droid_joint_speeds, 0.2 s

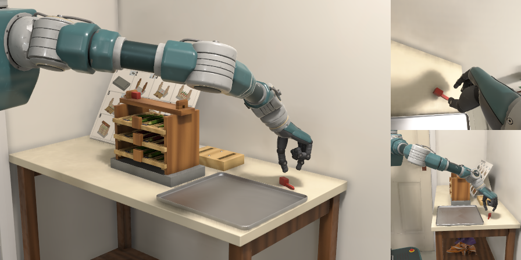R joints 68 74 -91 76 55 -43 60, 554 -553 842, 0 0 -100, 79 -61 0, 15, tips 15 26 124, 15 68 126, 7 44 74, -10 40 66, -22 39 59. Torso joints 702. Base. Camera -942 -1022 1342, 86 44 -25, 46 -89 0

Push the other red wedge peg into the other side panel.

[0.00, -0.03, 0.00, -0.03, -0.01, -0.04, 0.01, 0.84, 0.000, 0.000, 0.000, 0.000, 0.000, 0.000, 0.000, 0.000, 0.000, 0.000, 0.000, 0.000, 0.000, 0.000, 0.000, 0.000, 0.000, 0.000, 0.00]
